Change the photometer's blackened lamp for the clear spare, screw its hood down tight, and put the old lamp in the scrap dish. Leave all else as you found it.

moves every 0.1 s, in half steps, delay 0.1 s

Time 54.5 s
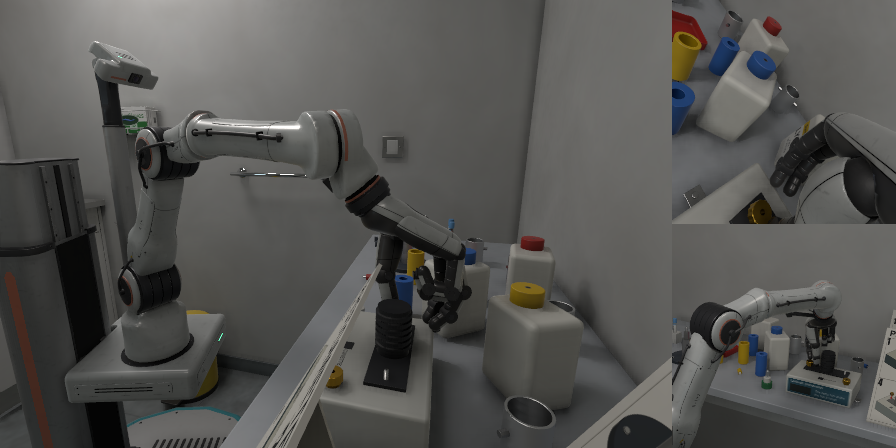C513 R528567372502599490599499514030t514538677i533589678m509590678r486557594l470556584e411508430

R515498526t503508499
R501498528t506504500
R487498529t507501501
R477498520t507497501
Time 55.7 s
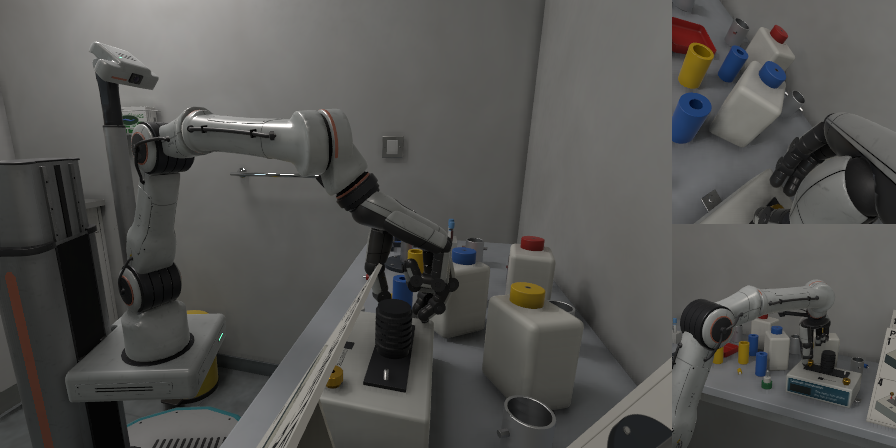C513 R524566376502599490599499513036t528532679i533589678m509590678r486557594l470556584e407506433

R499500494t487502499
Rt491507498
Rt495509498
R501498496t499511498
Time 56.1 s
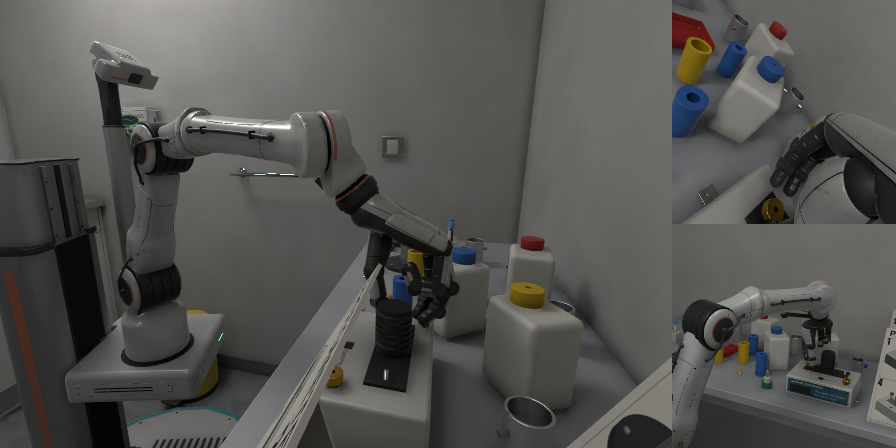C513 R524567375502599490599499513036t516532678i533589678m509590678r486557594l470556584e407506433

R504498487t501512498
R511498484t502514498
R518498489t504512498
R522498498t506510499
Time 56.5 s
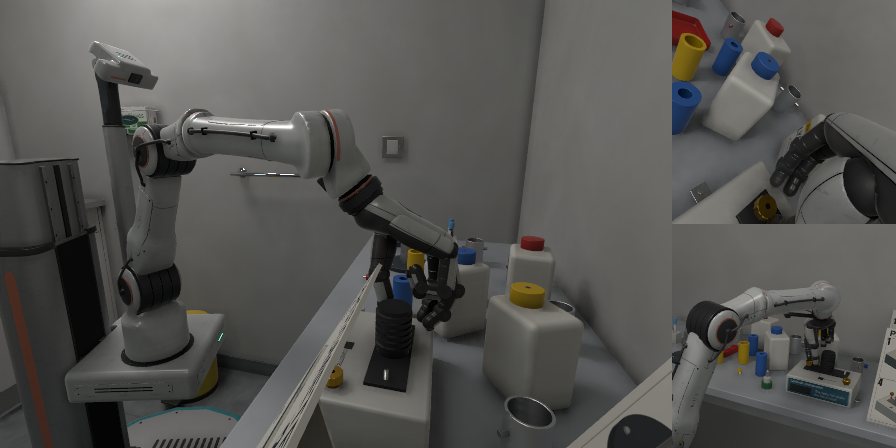C513 R526567372502599490599499514027t515541676i533589678m509590678r486557594l470556584e409507431

R522498510t506507499
R518498519t506503500
R513498526t506499501
R501498528t505496501
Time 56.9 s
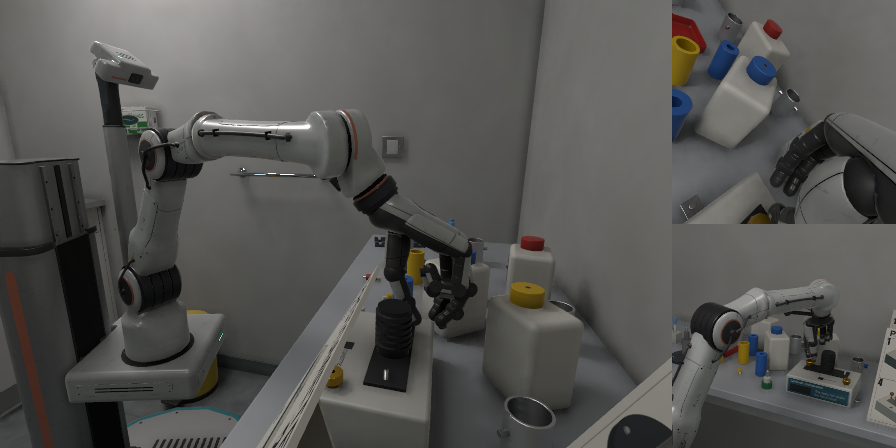C513 R531566375502599490599499514017t521551675i533589678m509590678r486557594l470556584e413508430

R487500527t503495501
R477498518t502494501
R471498509t500492502
R471498497t498491502
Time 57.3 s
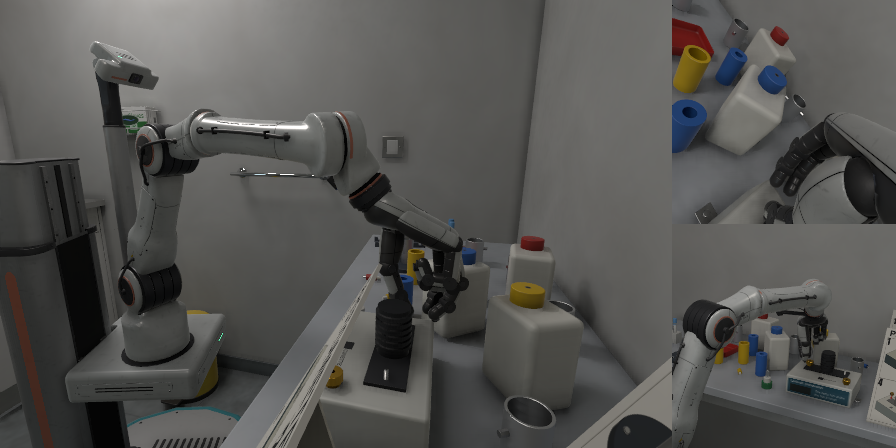C513 R528566379503599490599499514019t527549675i533589678m509590678r486557594l470556584e408506434

R475498486t495491502
R484500479t494491501
R491502473t491492501
R488502476t489497500
